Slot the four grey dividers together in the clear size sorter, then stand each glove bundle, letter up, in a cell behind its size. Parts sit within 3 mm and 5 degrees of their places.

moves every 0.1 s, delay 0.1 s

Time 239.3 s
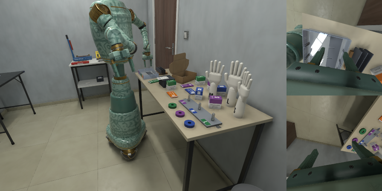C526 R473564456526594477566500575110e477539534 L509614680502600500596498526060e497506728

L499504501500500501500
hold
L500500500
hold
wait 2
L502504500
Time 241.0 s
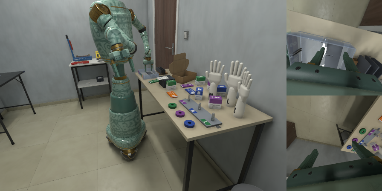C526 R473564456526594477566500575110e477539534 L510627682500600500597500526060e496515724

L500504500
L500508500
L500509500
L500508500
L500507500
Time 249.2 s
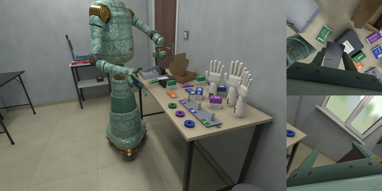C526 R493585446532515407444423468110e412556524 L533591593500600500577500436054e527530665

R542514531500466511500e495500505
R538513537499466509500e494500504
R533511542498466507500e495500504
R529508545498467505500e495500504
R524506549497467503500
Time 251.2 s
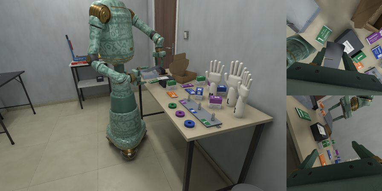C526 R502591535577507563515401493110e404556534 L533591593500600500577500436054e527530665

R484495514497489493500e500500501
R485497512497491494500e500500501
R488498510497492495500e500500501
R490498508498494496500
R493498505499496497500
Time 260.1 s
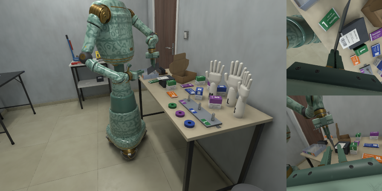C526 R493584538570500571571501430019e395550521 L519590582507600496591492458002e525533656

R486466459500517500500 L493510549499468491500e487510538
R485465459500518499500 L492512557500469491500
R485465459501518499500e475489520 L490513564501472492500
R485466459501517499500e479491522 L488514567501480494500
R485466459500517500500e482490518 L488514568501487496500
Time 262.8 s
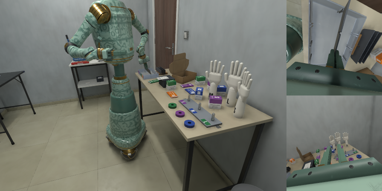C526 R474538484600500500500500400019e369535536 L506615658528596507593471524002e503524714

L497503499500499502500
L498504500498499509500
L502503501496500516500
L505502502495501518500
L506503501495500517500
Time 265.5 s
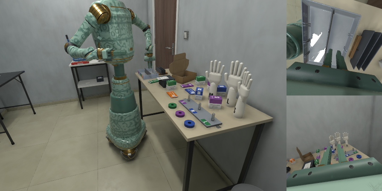C526 R474538484600500500500500400019e369535536 L516613662500600500597500526014e509512718

L547499522
L547500521
L545501521
L537502517
L527503512e508499494
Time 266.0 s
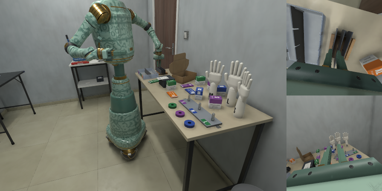C526 R474538484600500500500500400019e369535536 L541613674499600500597501525014e512508717

L514503507
hold
hold
hold
L500500500
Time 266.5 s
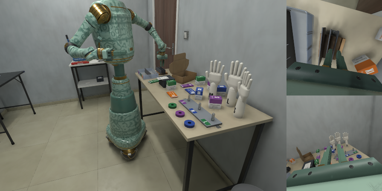C526 R474538484600500500500500400019e369535536 L549614677499600500597500525014e514508716

hold
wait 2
L500506501
L500514501500499500500
L500518500
L500517500
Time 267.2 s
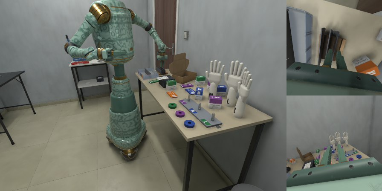C526 R474538484600500500500500400019e369535536 L549617677499600500597500526014e514510714

L500512500
L500507500
hold
hold
L500500500
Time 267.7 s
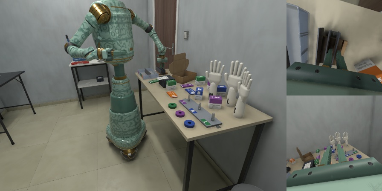C526 R474538484600500500500500400019e369535536 L549623677499600500597500526014e515514712

hold
L499500500500500500486
hold
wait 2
L500497500
L500485500
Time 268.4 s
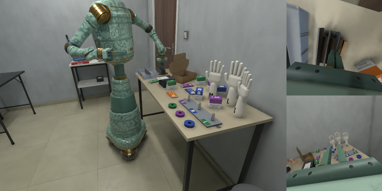C526 R474538484600500500500500400019e369535536 L549623677500600500597500526002e515514712

L500472500
L499463500500499500500
L496459499499496501500
L488454496499489502500
L479453493499481504500
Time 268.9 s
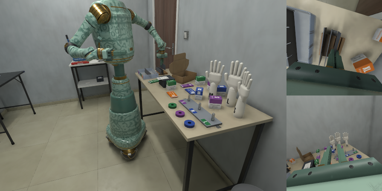C526 R474538484600500500500500400019e369535536 L548608677500600500596500528002e512505718

L471463490498475505500
L466478488497470506500
L465491487496468506500
L465497487495468505500
L465500487495468504500
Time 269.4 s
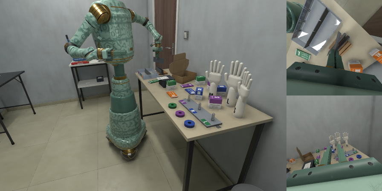C526 R474538484600500500500500400019e369535536 L535592673494600495576508564002e506496726

L466500487495468504500
L466500487494468503500
L467500487494468502500
L468503487494468501500
L469509487494468501500
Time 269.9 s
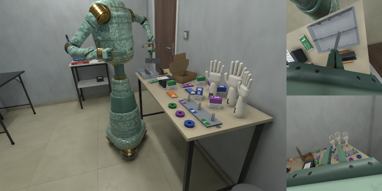C526 R474538484600500500500500400019e369535536 L515592665496598481521520596002e500493729

L472521488494471500500
L477532490495476500500
L486534494497485500500
L495528498499493499500e505521491
L499516500
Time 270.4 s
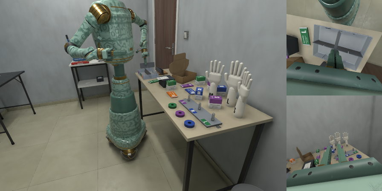C526 R474538484600500500500500400019e369535536 L502603660505596473478528594002e499502728

L501506500
hold
hold
hold
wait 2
L500510500
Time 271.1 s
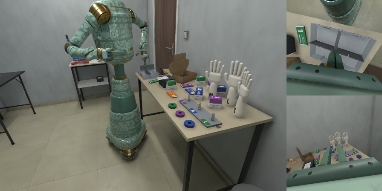C526 R474538484600500500500500400019e369535536 L502609659507596473476528593002e501505726

L500518500
L500515500
L501508500501500501500
L500504499508499503500
L501502497515499504500
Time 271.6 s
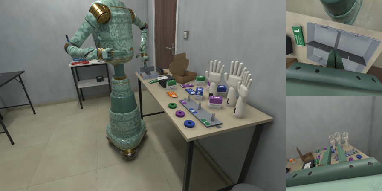C526 R474538484600500500500500400019e369535536 L502614659507596473476528593002e501509724

L500500496518500505500
L500501497518501505500
L500503498511501503500
L500506499504500501500
L500506500
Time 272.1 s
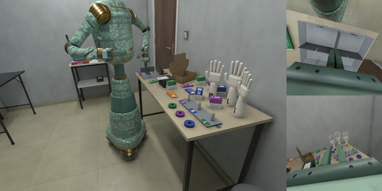C526 R474538484600500500500500400019e369535536 L502615658500600500474500597002e507516716

hold
hold
L500501499
L500497499499500500500
L500497500492500498500
L500498501485500496500
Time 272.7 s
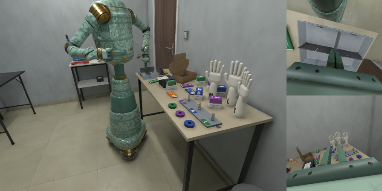C526 R474538484600500500500500400019e369535536 L502615657500600500474500597002e508517716

L499499502481500495500
L500500503482500495500
L500502502489500497500
L500503501497500499500
L500503498507500502500
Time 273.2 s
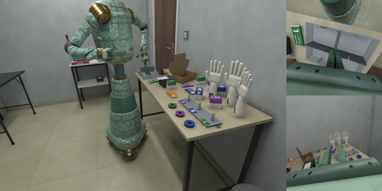C526 R474538484600500500500500400019e369535536 L502614659506596474475527593002e501510724

L501503496515500504500
L501504495518500505500
L501504495518500505500e519520476
L500506497511500503500
L500506499
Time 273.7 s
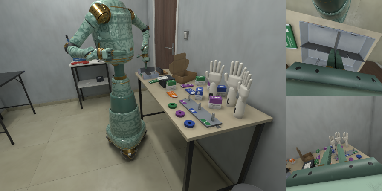C526 R474538484600500500500500400019e369535536 L503615657501600496474504597002e507516717

L499506501501500500500
hold
hold
hold
L500501500
L500497500499500500500
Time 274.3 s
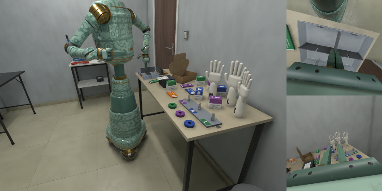C526 R474538484600500500500500400019e369535536 L503615656500600500474500597002e508517715

L500496500493500498500
L500498502485500496500
L499500503481500495500
L499500503482500495500
L500501501489500497500
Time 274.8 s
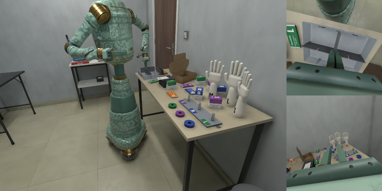C526 R474538484600500500500500400019e369535536 L503614657504598482475519595002e504512721

L500503500497500499500
L501503498507500502500
L501501497515500504500
L500502496519500505500
L500502496518500506500
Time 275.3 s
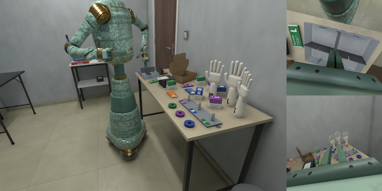C526 R474538484600500500500500400019e369535536 L503615657505598483474518595002e504513721

L500503497511501504500
L500504499504501502500
hold
hold
hold
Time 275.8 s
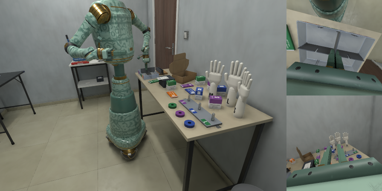C526 R474538484600500500500500400019e369535536 L503616655500600500474500597002e508519714

L499509500
L499516500e502507493
L499519500e502509492
L499518500e501508493
L499515501
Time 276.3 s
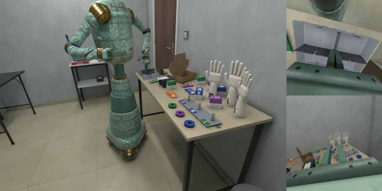C526 R474538484600500500500500400019e369535536 L503621655500600500474500597002e509521712

L499511501
L499507501
hold
hold
L499502501500500500512
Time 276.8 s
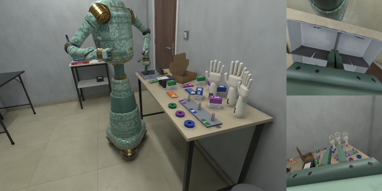C526 R474538484600500500500500400019e369535536 L503624655500600500474500597002e509523711

L499497501
L499484500
L501471500500502500500
L509473504500510500500
L517481509500520501500
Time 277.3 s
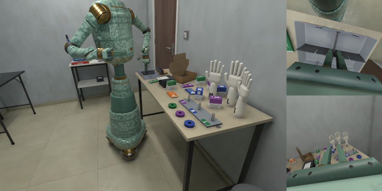C526 R474538484600500500500500400019e369535536 L503616655500600500477500597014e509520713

L525489513500527500500
L528494515500531500500
L529498515500533500500
L530499515500534500500
L530500515501534500500
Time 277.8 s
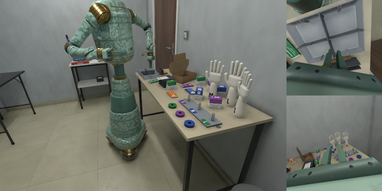C526 R474538484600500500500500400019e369535536 L517612663500600499529501596014e511510717

L530500516501534500500e507489500
L529500515500534500500e507490499
L529500515500534499500e505492499
L529500515500534499500
L528501514500533500500
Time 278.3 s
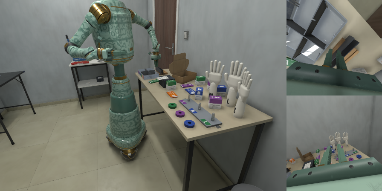C526 R474538484600500500500500400019e369535536 L533612671500600500580500560014e514505717

L524503512500528500500
L518504509500521500500
L510503505500512499500
hold
hold
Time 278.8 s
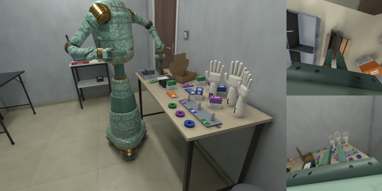C526 R474538484600500500500500400019e369535536 L543614676500600500596500526014e516504716

hold
hold
L500507501
L500514501500501500500
L500517500
L500517500
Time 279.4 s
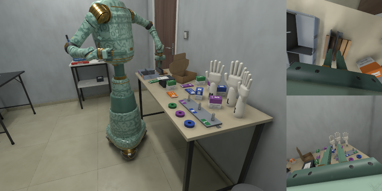C526 R474538484600500500500500400019e369535536 L543617676500600500597500526014e516506714

L500513499
L499507500
L500503500
hold
hold
